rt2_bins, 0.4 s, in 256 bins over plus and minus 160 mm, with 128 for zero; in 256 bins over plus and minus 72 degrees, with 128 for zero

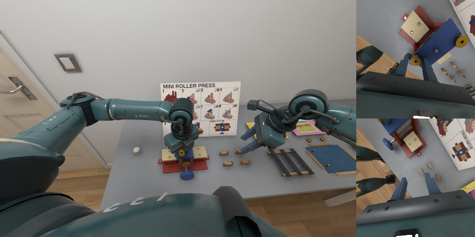R 439 -111 214, 1 35 -94, 100 1 1, 46. L 366 101 154, 0 -1 -100, 81 -59 1, 35. Base. Camera 107 27 598, 68 23 -70, 32 -95 0

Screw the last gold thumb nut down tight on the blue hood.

0 128 128 128 128 128 128 148 128 128 128 128 128 143 255 128 128 128
